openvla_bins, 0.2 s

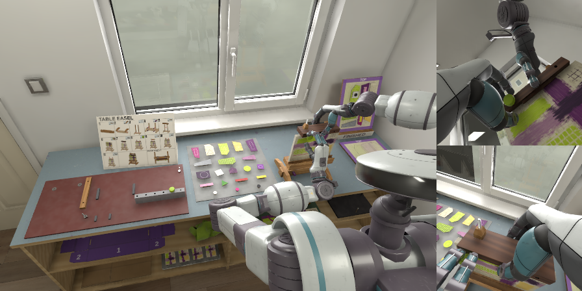R 501 -87 1299, -35 75 56, -23 -65 72, 54, tips 21 15 153, 29 89 155, 6 90 154. L 438 -24 1250, -24 -59 77, -17 80 57, 39, tips 21 -29 153, 34 -90 155, 9 -87 155. Base. Camera 1112, 2 -75 -67

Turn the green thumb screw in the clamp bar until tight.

128 128 128 128 128 128 83 128 128 128 128 128 128 128 128 128 143 126 131 128 128 128 77 128 128 128 128 129 128 128 128 128 128 128 128
